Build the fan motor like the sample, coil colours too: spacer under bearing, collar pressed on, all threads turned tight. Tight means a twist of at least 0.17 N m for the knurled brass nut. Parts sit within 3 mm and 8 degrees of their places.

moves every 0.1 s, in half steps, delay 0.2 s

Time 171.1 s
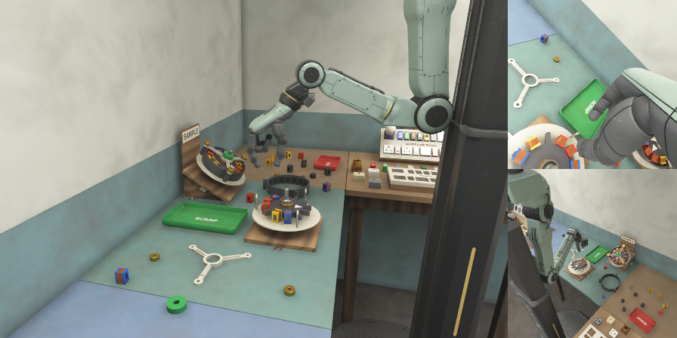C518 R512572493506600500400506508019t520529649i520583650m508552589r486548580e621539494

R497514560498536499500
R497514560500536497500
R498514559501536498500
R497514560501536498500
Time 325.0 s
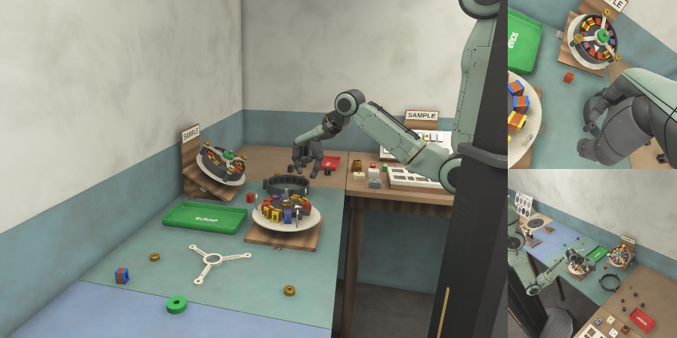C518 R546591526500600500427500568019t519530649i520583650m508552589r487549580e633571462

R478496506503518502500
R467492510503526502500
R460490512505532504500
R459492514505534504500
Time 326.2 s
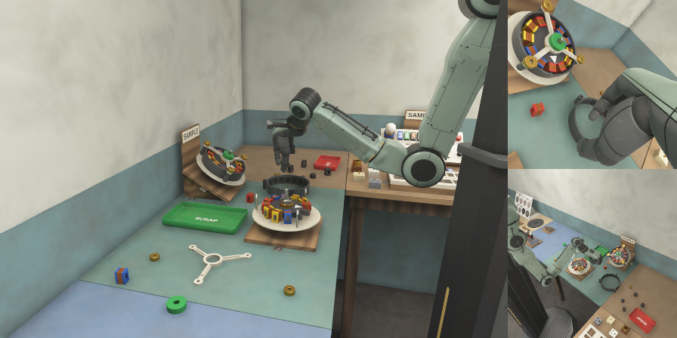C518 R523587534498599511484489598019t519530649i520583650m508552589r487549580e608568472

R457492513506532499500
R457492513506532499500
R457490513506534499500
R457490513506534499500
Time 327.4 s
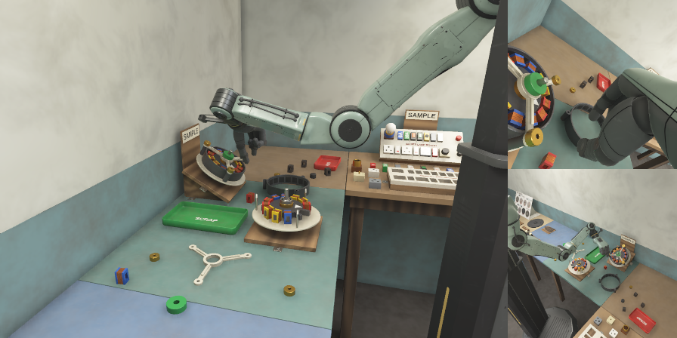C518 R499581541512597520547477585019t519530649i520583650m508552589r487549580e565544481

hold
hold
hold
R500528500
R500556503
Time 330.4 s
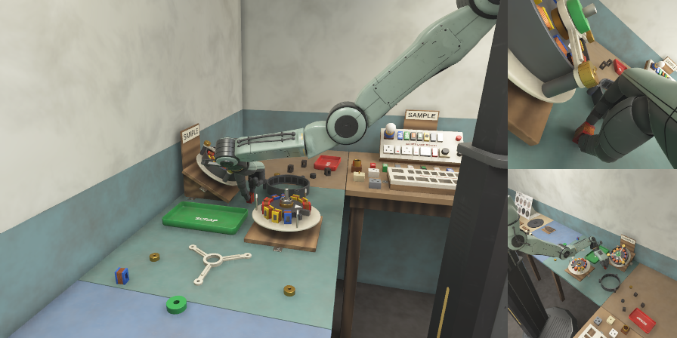C518 R499616542511597521544476586008t519535649i521572650m508553585r487549575e563543481

R500442500m500500496r500501497
R501416498
R504400498500498500500m500500496r500501497
R507400490500494500500
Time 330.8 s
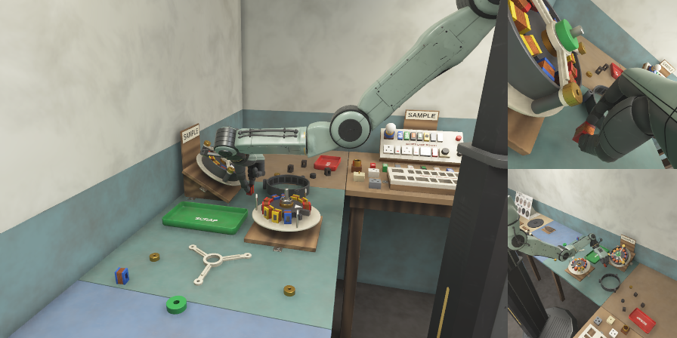C518 R499604542511597521544476586008t520536649i521572650m508553580r487550572e566546480

R512406484500490500500m500500497r500501497
R519424475501484498500m500501498
R527444465501476498500
R533462457501470498500
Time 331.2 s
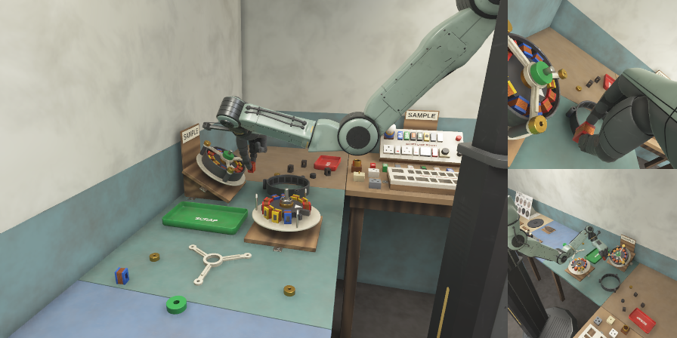C518 R501585540508597522539477589008t520536649i521572650m508553577r487551569e570549479

R538480451500468500500
R540494448500464500500
R540500448501464498500
R540502448501464498500
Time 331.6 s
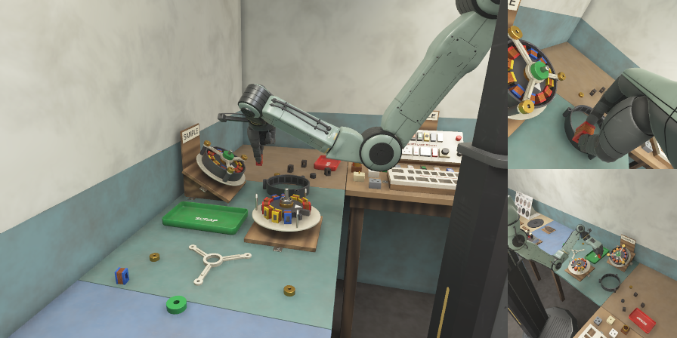C518 R508578530503597523518477596008t520536649i521572650m508554576r487551568e583558473

R541502446498464499500
R541502446498464499500
R540500448500464500500
R540500448500464500500
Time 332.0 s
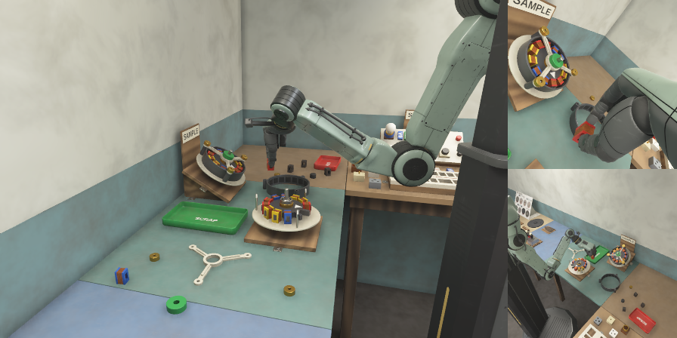C518 R518578516497597523487476596008t520536649i521572650m508554576r487551568e606568467

R540500448500464500500
R540502448498464499500
R540502448498464499500
R539502449500462500500
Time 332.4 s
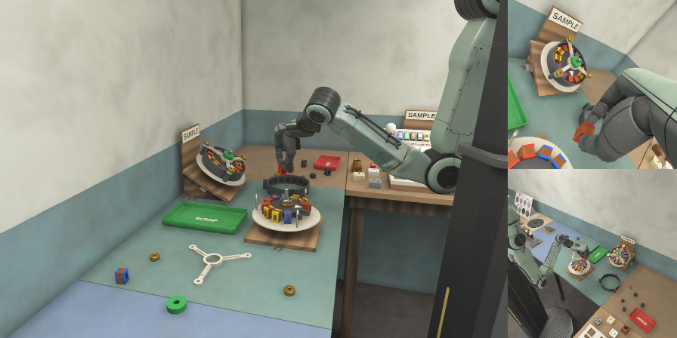C518 R527578504490597522460476589008t520536649i521572650m508554576r487551568e624571464

R541502450500462500500
R542500449498464499500
R540502448497464500500
R540506448497464500500
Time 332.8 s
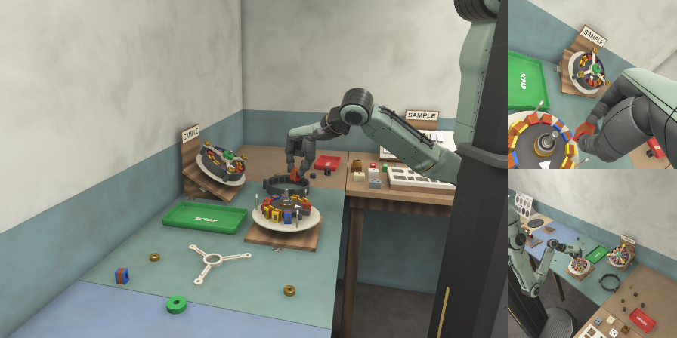C518 R536578493485597519437476574008t520536649i521572650m508554576r487551568e643570465

R539514449500464500500
R535522454500468500500
R524534468498476499500
R513538483497486500500
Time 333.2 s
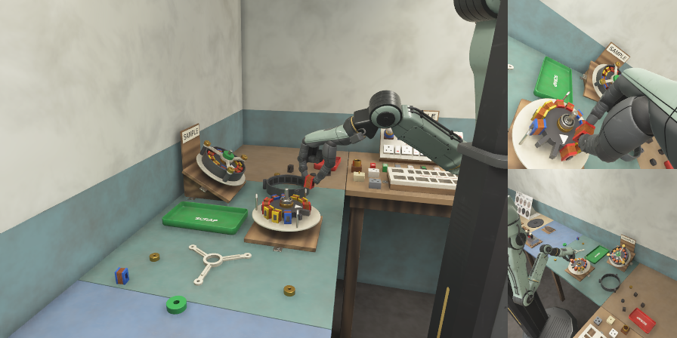C518 R544581481480597514419476554008t520536649i521572650m508554576r487551568e661566467

R505524494
hold
R500500500
hold
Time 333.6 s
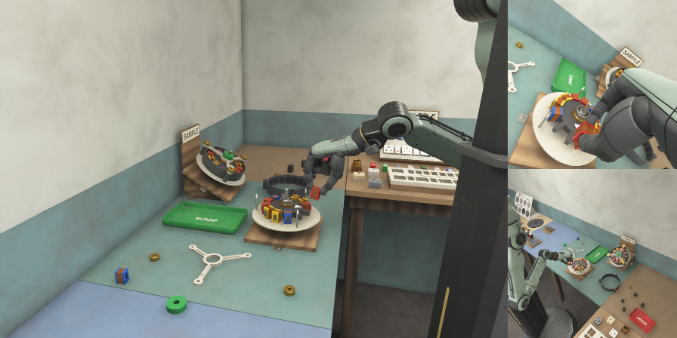C518 R546586479479597512416476549008t520536649i521572650m508554576r487551568e667564467

R500504500
R500522500
R500536500
R499540502
R502538501
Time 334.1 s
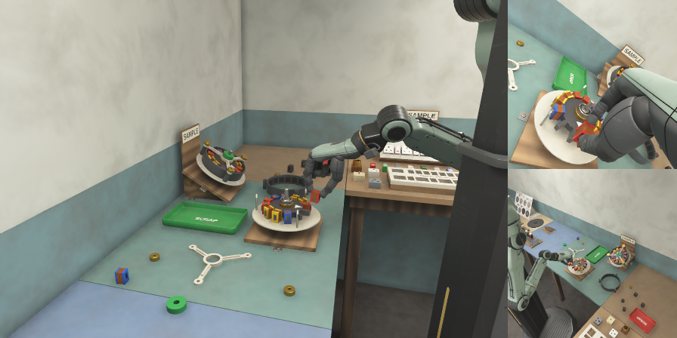C518 R546590479480597512416476549008t520536649i521572650m508554576r487551568e668564467

R502536501
R500532500
R500530500
R500524500
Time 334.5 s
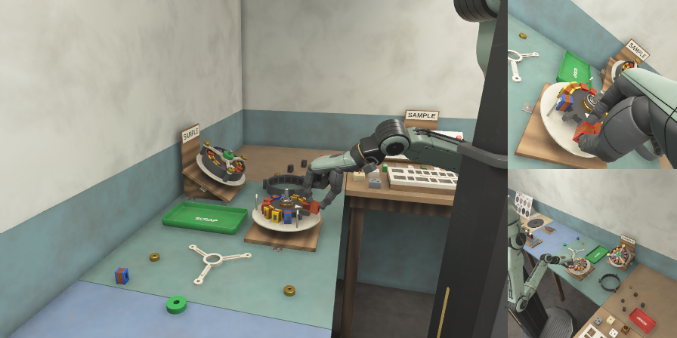C518 R546598479480597512416476549008t520536649i521572650m508554576r487551568e670563467

R500514500
hold
hold
R500500500500500497500
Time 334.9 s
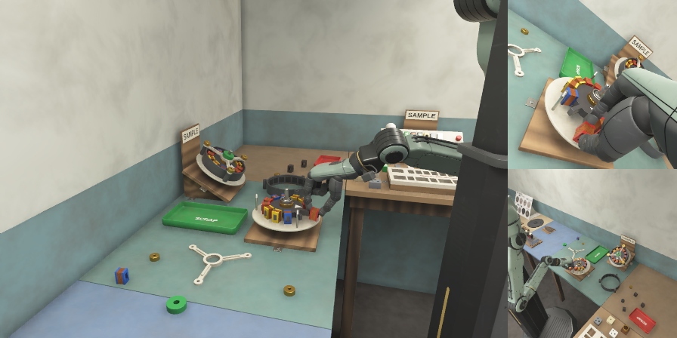C518 R546602479479597512416476549008t520536649i521572650m508554576r487551568e670563467

R499500502498502493500
R495500504494506491500
R492502504493506487500
R492502504494506485500
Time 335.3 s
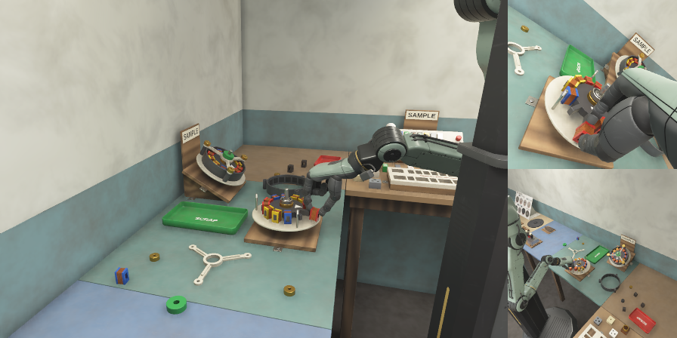C518 R545602479484598510417481552008t520536649i521572650m508554576r487551568e667564466

R493504502496504489500i500495499r500501499
R493504502
R500500500500500500500
R501504498500500500500
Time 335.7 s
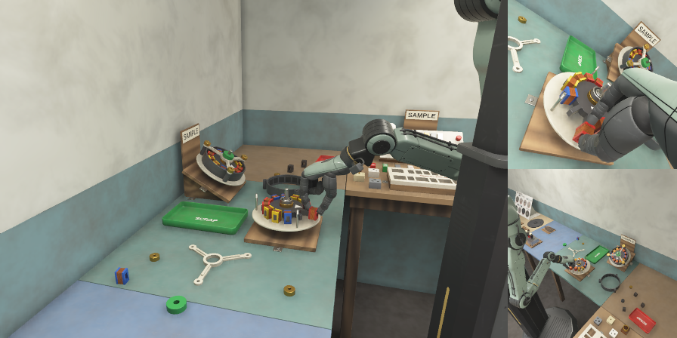C518 R544601480491599507417488554008t519535649i521572650m508554576r487552567e661566465

R500504500
hold
hold
hold
R504506498
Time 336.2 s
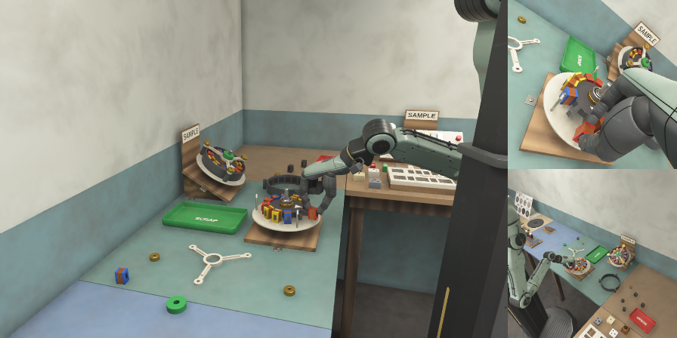C518 R544601480490599507417488555008t520536649i521573650m508554576r487552567e662566465

R506506495
hold
R504506498t501508498i501491498
hold
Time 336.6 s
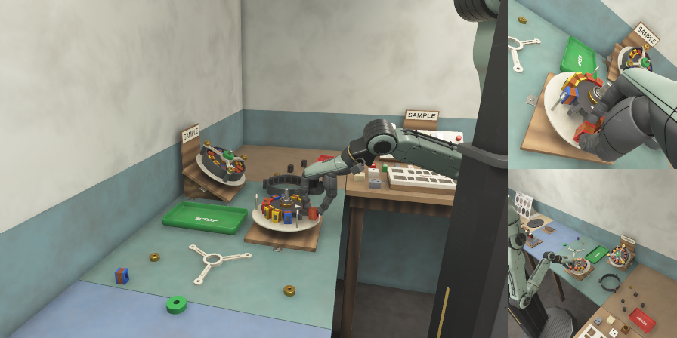C518 R545601479490599508417487554008t520537648i521574651m508554576r487552567e662566466

hold
hold
R504510501500496500500
R504512501502492504500
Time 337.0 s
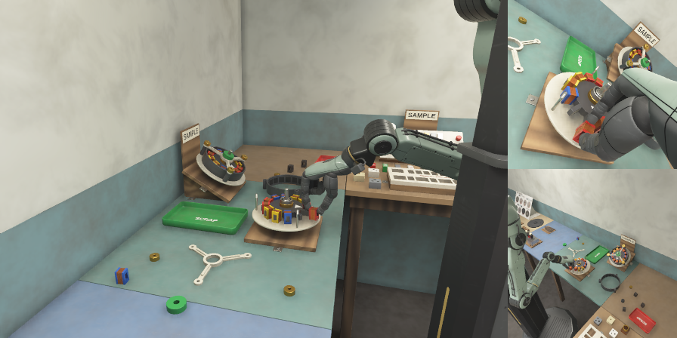C518 R545601479490599508417487554008t520538648i521575651m508554576r487552567e663566466

R502512501
R498510503500498500500
R495510504
R491510506
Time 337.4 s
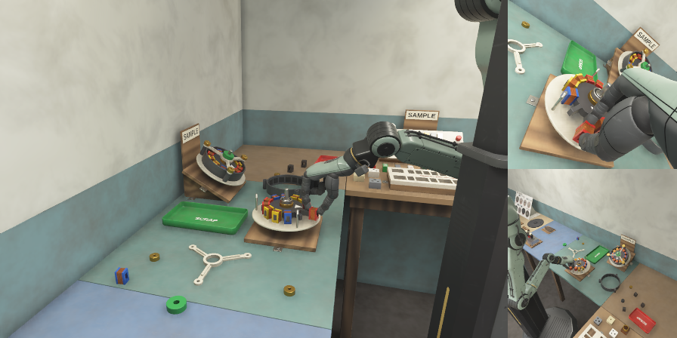C518 R545601480486599508416484551008t520537648i521573651m508554576r487552567e665565465

R490510507
R500500500500500500500i501496499
hold
hold
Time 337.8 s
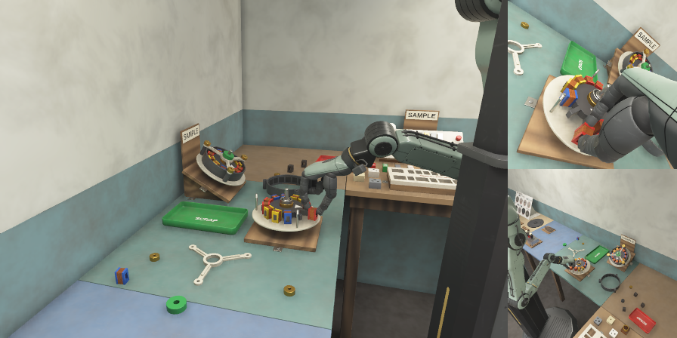C518 R544601480486599508416484551009t520534649i521571650m508554576r487552567e664565464

hold
hold
Ri501493498
hold
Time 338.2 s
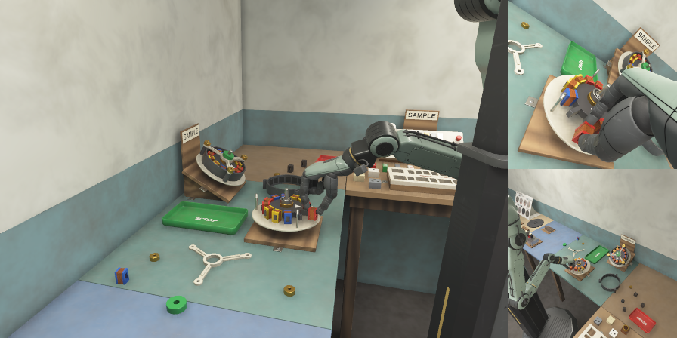C518 R544601480486599508416484551008t520536649i522573651m508554576r487552567e665565465

R504500498
R508500496
R506500495
hold
hold
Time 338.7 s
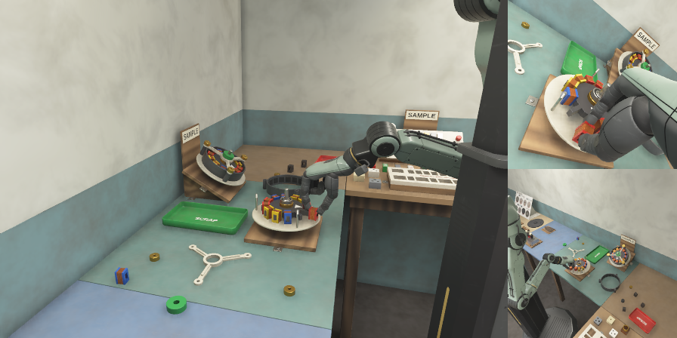C518 R545601479486599508416484551008t520536649i522573651m508554576r487552567e666565465

hold
R499502502500502500500
R498504503500504497500
R495504504501504496500
R495504504500504497500
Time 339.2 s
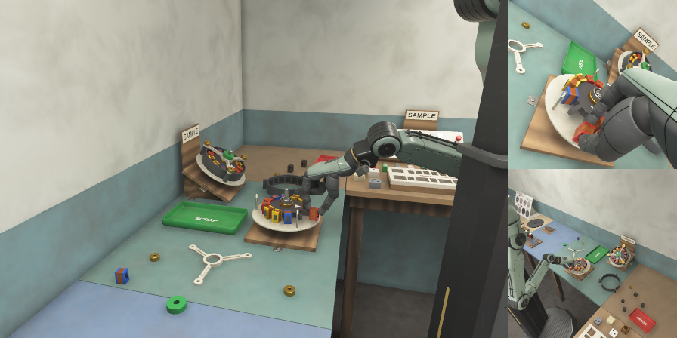C518 R545601479486599508416484552008t520536649i522573650m508554576r487552567e665565465

R494504505
R492504507
R490504507
R488504509
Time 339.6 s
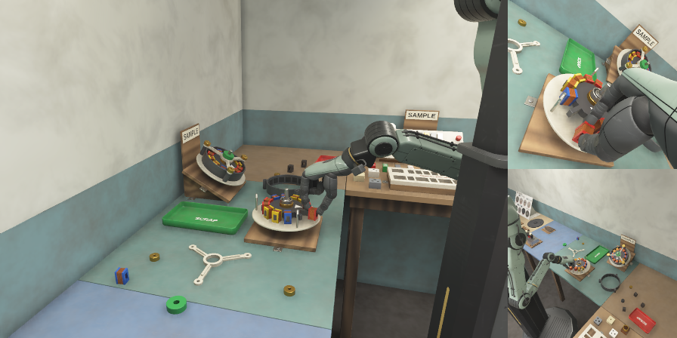C518 R544601480488599508417485554008t520536649i522572650m508554576r487552567e663566465

R488504509
R490504507
R490504507
R490504507
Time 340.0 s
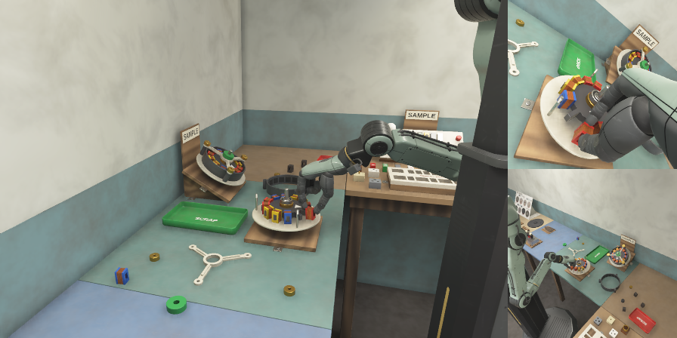C518 R542601481488599508417485554008t520536649i522572650m508554576r487552567e660566464

R490504507
R490504507
R490504507498500496500
R490504507494500491500
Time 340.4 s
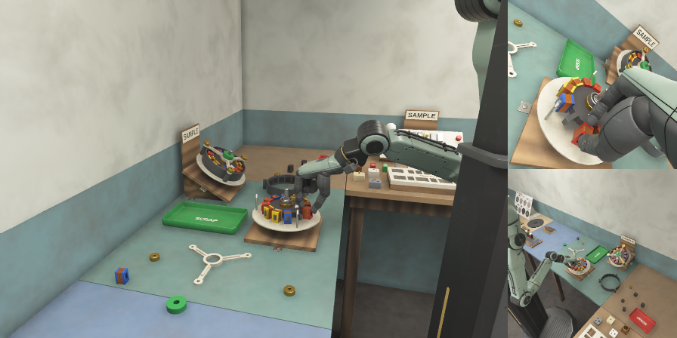C518 R540601483488599508417485554008t520535649i522571650m508554576r487552567e658567464

R491502506494500491500i500496499
R500502500502500501500
R501504498
hold
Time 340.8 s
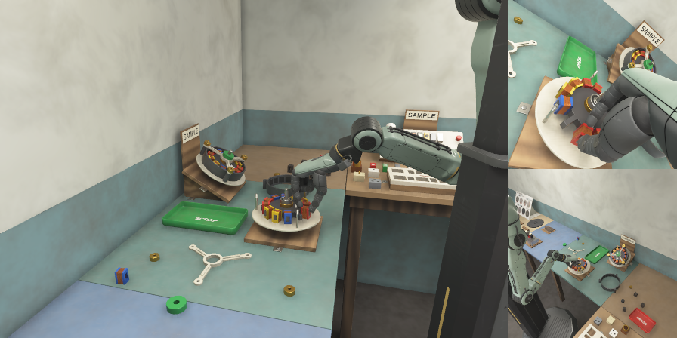C518 R539601483491599506416490554009t520534649i522570650m508554576r487552567e656568463

hold
Rt502510498
hold
R500500500500500500500
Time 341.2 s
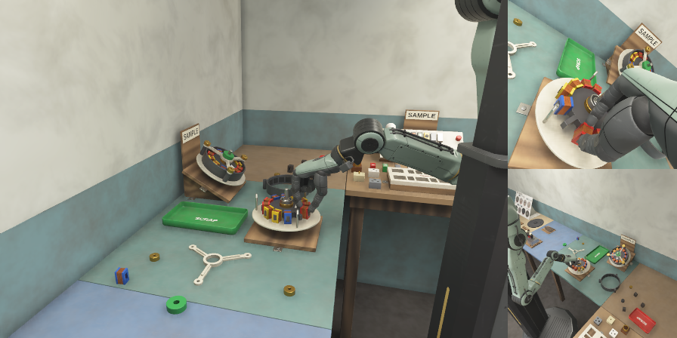C518 R539601483489599507417487554008t520536649i521572650m508554576r487552567e656568463

hold
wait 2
Rt502508498
R499502502t500504499i500498499
R499504502500500497500t500499500i500501500
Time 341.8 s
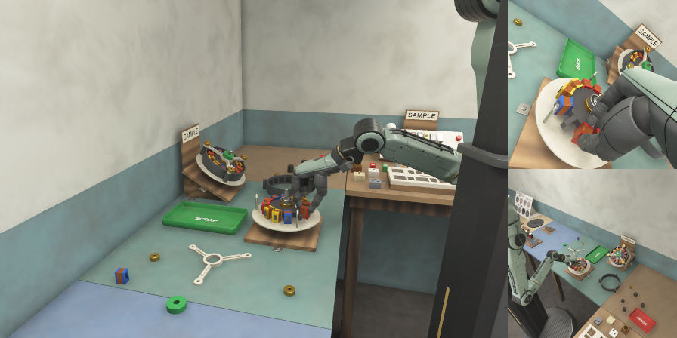C518 R539601483489599507417487554008t520536649i521572650m508554576r487552567e657568463

R499504502
Ri500501500
Rt500500499i500502500
Rt500499500i499503501
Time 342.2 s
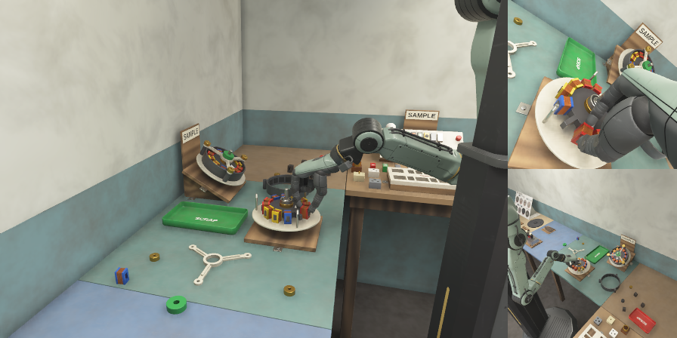C518 R539601483490599507417488554010t520534649i521572650m508554576r487552567e656568463

R500504500t500495500i499509501m500500502r500499502
Rt500492500i498513500m500501505r500498506
Rt500495500i498514500m500499505r500499506
Rt500499500i498510500m500498508r500499507
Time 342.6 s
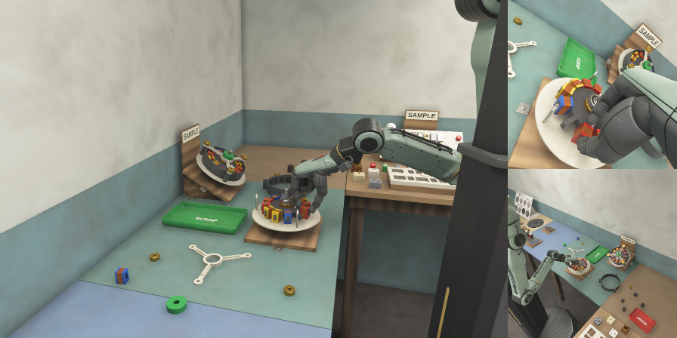C518 R539601483490599507417488554018t519529649i521579650m508554578r487550570e656568463

Rt500502500i499508500m500499507r500499506
Rm500502504r500498505
Rt500502500i499505500m500500503r500499503
Rm500500502
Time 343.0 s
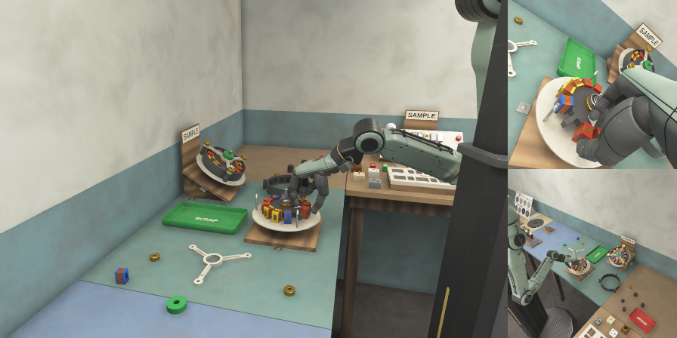C518 R539602483490599507417488554021t520528649i520584649m508553586r487549578e656568463

R493484500r500500501
R487458497i499504501m500500502
R462448484500496500500
R432456468500490503500i500498501
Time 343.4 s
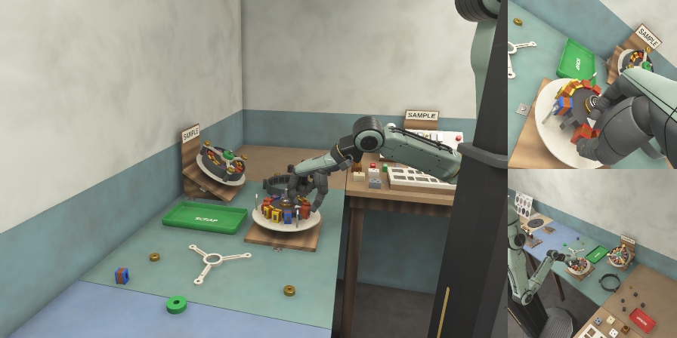C518 R538597483490599507417488554021t520530649i519587650m508553589r487548579e654568464

R410470456500488503500i500497500
R404482454502490501500i501496500
R404486454500488503500i501497500
R405488453500488503500i500498500
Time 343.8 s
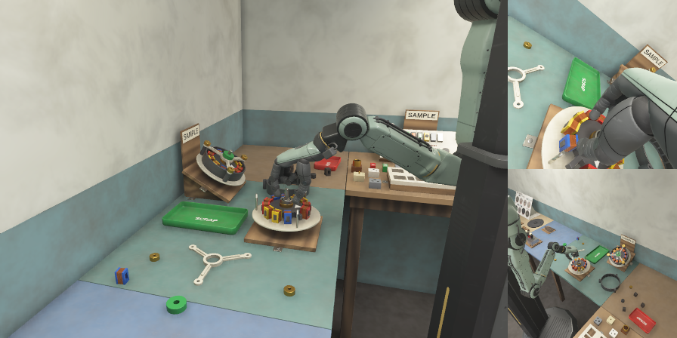C518 R520591474489599508413486547020t520530649i520585650m508552590r487548580e635571464

R407490454500488503500
R405490453499488504500
R404492454499488504500
R404492454499488504500
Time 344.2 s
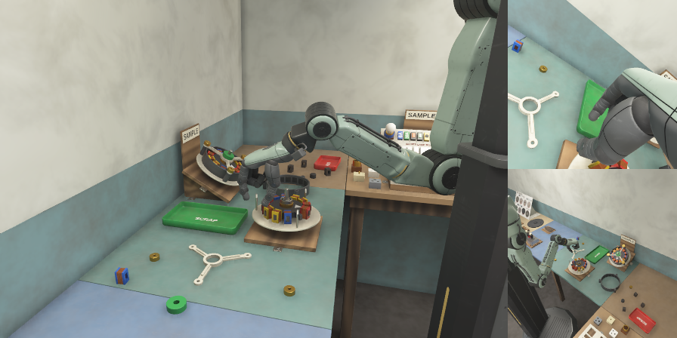C518 R499588464486599507409485539019t520530649i520583650m508553590r487548580e615569462

R406490455499488504500
R407490454501488506500
R407490454501488506500
R407492454499488504500
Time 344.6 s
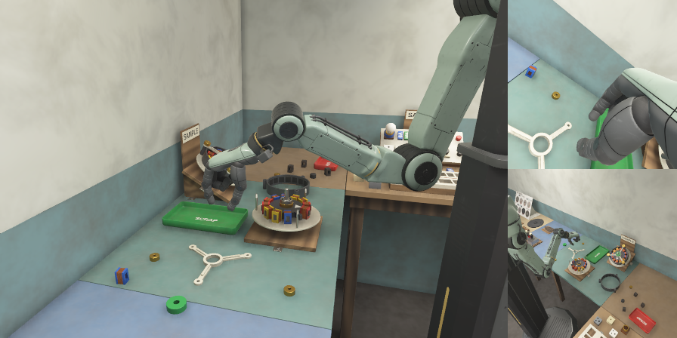C518 R477586454484598506406483531019t520530649i520583650m508553590r487548580e596564459

R404492454499488504500
R404492454499488504500
R407490454499488504500
R407490454499488504500
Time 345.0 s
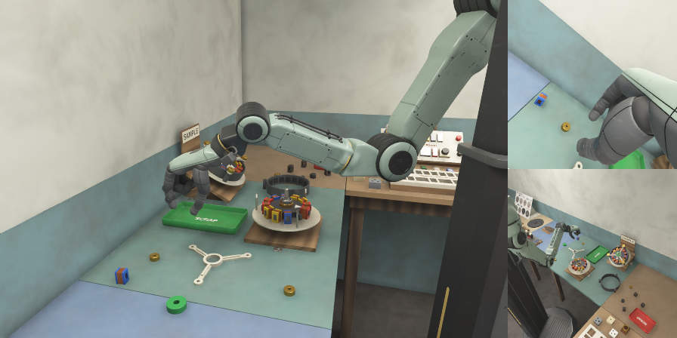C518 R456585444482598505404481522019t520530649i520583650m508553590r487548580e578556454

R410492459499490504500
R416492461498490506500
R426494466498490506500
R441494472499492504500
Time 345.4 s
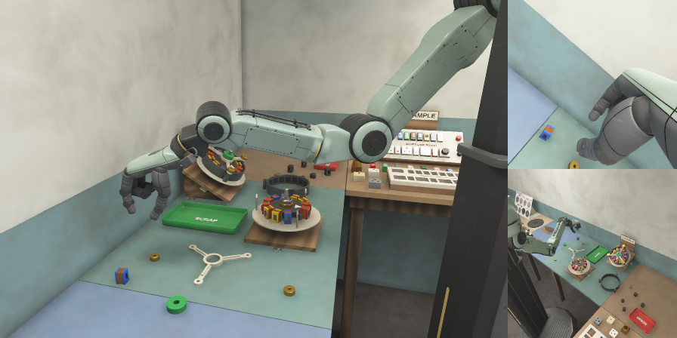C518 R436583434480598503403479514019t520530649i520583650m508553590r487548580e561542450

R462496481
R483498492500498503500
hold
hold
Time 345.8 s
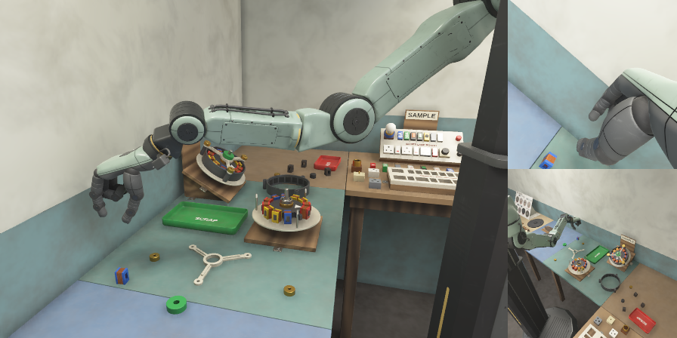C518 R427582429478598503403478510019t520530649i520583650m508553590r487548580e553533447

hold
hold
R502504501
R502516501e502518501
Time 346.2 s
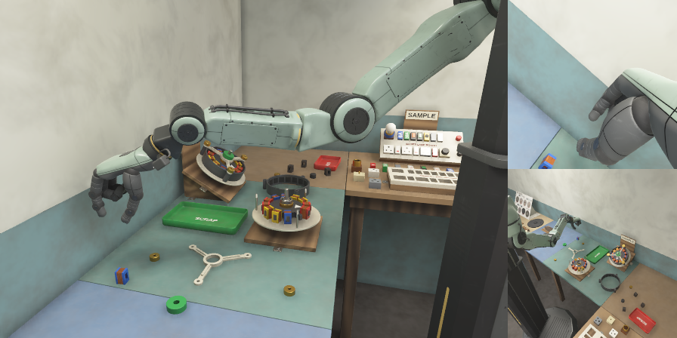C518 R427582430478597503403477510019t520530649i520583650m508553590r487548580e554533448

R500532500e502534501
R500544500e500544500
R500550500e500544500
R500552500e502542501
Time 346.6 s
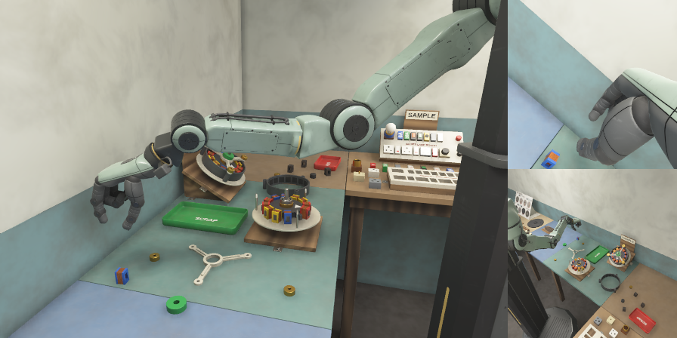C518 R427588430478597502403477510019t520530649i520583650m508553590r487548580e554539448

R501544498e502542501
R500538500e500542500
R500536500e502544501
R500524500e502538501
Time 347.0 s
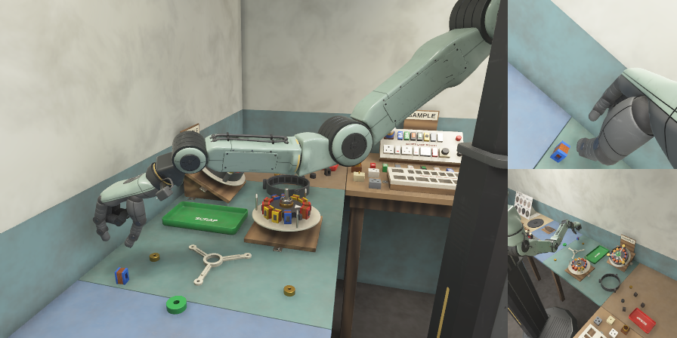C518 R427599429478597502403477510019t520530649i520583650m508553590r487548580e554549448

Re502518501
hold
hold
hold
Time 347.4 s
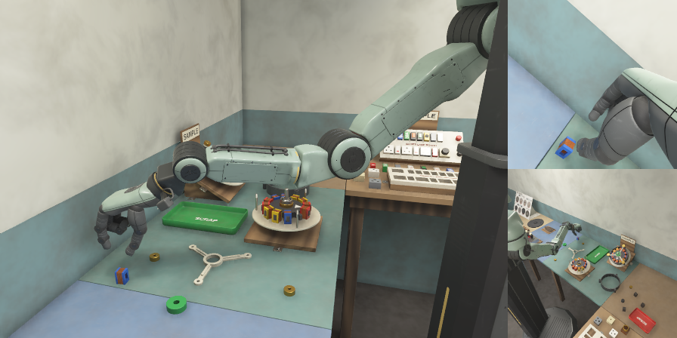C518 R427602429477597502403477510019t520530649i520583650m508553590r487548580e554554448

hold
R501526498500504500500
R501548498499508502500
R500554497499506502500
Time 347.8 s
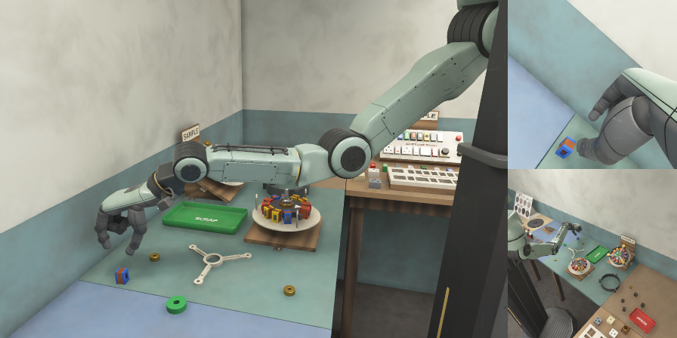C518 R427604429478597503403477512019t520530649i520583650m508553590r487548580e554553447

R500548497
R500538500502502501500
R500528500
R500514500
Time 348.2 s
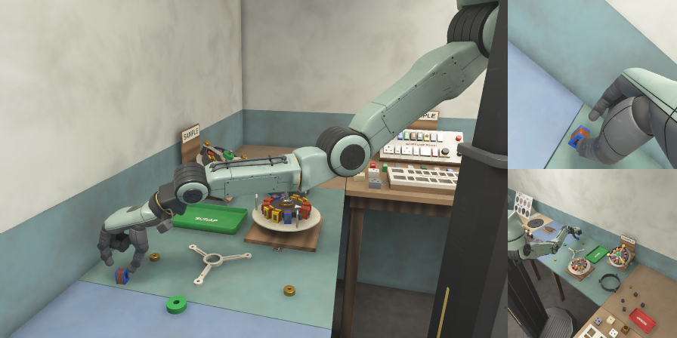C518 R427615429477597503404477515019t520530649i520583650m508553590r487548580e552552446

hold
R502500501
hold
Rt500502500i501497500
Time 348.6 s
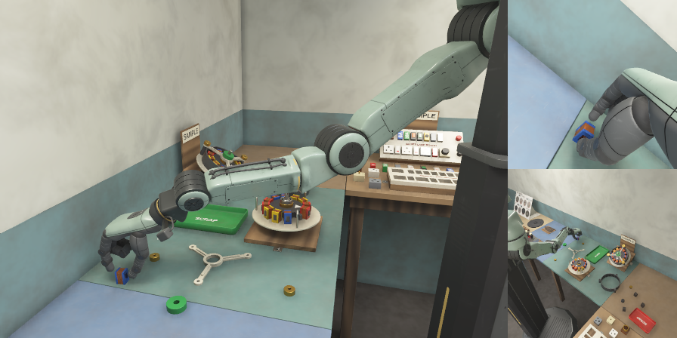C518 R427617429477597504404477515019t520530649i520583650m508553590r487548580e552551446

R500498500t500505500i501493500
Rt500505500
Rt500505500i501494500
Rt500505500i501494500
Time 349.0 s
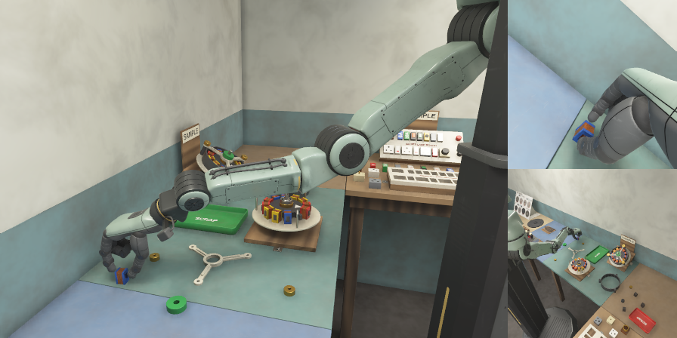C518 R427617429477597504404477515012t520534649i521578650m508553590r487548580e552551446

Rt499505500i500494500
Rt500502499i500497499
Rt501505498i501494498m500500498r500500498
Rt501508497i501492497m500499496r500500496
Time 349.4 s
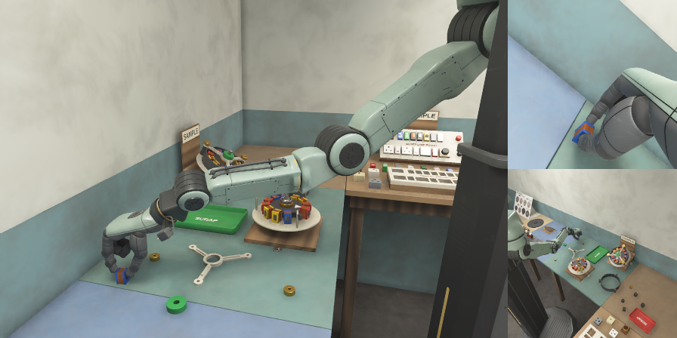C518 R427616429477597504404476515008t519536649i521574651m508553590r487548580e552551446

hold
Rt501509498i501492498m500500496r500500496
R500494500m500500496r500500497
R500490500m500500496r500500497
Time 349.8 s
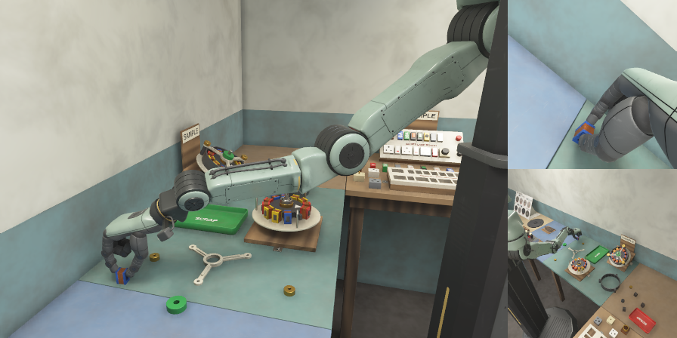C518 R427617429477597504404477515007t520536648i521573650m508552585r487548575e552551446

Rm500500496r500501497
hold
Rm500500496r500501497
hold
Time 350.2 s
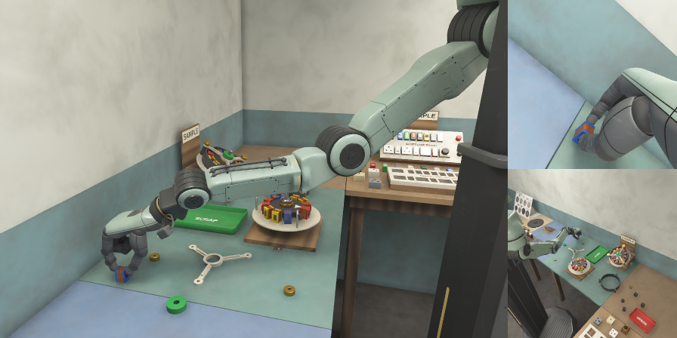C518 R427615429477597504404477515007t520537649i521573650m508552580r487549571e552551446

R500498500m500501497r500501497
R500488500e500488500
R500476500e500476500
R500472500m500501499r500502499e500470500
